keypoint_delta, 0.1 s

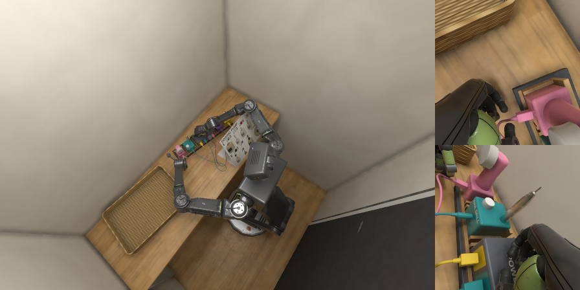R -241 1372 774, -11 99 6, -99 -11 -1, 9, tips 17 29 106, 18 64 108, 6 44 74, -10 40 66, -22 39 60. L -351 1399 587, 29 61 73, 53 -74 41, 9, tips 17 -30 107, 18 -64 108, 6 -44 75, -10 -40 66, -21 -39 59. Base. Camera 1449, -6 89 45, 100 7 0

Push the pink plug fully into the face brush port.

R500503501505500499496499499t500500500i500500500m500500500r500500500l500500500 L503504507497503497502497501t500500500i500500500m500500499r500500500l500500499 B500500500
